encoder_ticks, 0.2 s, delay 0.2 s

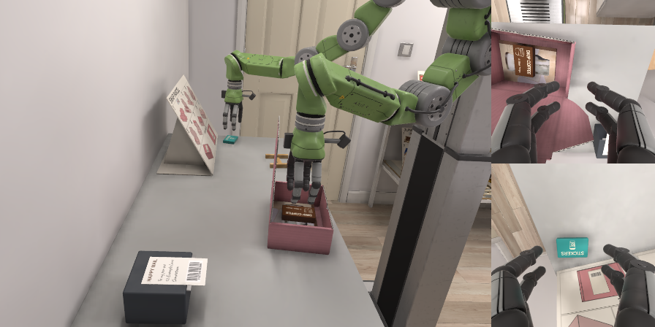R joints 29 31 12 47 146 108 40, 548 -452 84, 0 0 -100, 24 97 0, 93, tips 19 -54 146, 18 54 147, -18 54 146, -18 -55 146. L joints 20 -31 65 75 126 139 16, 398 315 170, 0 0 -100, 0 100 0, 41, tips 19 29 147, 18 -29 147, -18 -29 146, -18 29 147. Torso joints 836. Base. Camera 565 1025 543, -5 -92 -40, -100 3 6
2374,2396,2184,2579,3704,3277,2509,93,19,-54,146,18,54,147,-18,54,146,-18,-55,146,2281,1692,2792,2896,3487,3634,2227,41,19,29,147,18,-29,147,-18,-29,146,-18,29,147,836,0,0,2048

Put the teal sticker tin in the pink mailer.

2375,2479,2078,2478,3778,3112,2593,93,19,-54,146,18,54,147,-18,54,146,-18,-54,146,2281,1693,2792,2896,3487,3634,2227,42,18,28,146,18,-29,147,-18,-28,146,-18,29,147,836,0,0,2048
